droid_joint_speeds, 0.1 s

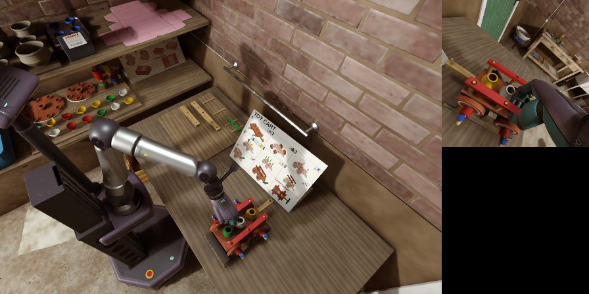R joints -1 13 -51 97 -19 48 53, 371 -375 981, 1 0 -100, 1 -100 0, 14, tips 15 30 125, 24 59 125, 6 59 125, -10 43 56, -22 42 51. Torso joints 524. Base. Camera 169 -610 1865, 34 48 -81, 81 -58 -1

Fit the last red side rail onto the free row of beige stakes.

[0.00, 0.00, 0.00, 0.00, 0.00, 0.00, 0.00, 0.84, 0.000, -0.032, 0.001, 0.000, 0.022, 0.002, 0.001, 0.022, 0.002, 0.000, 0.000, 0.000, 0.000, 0.000, 0.000, 0.000, 0.000, 0.000, 0.00]
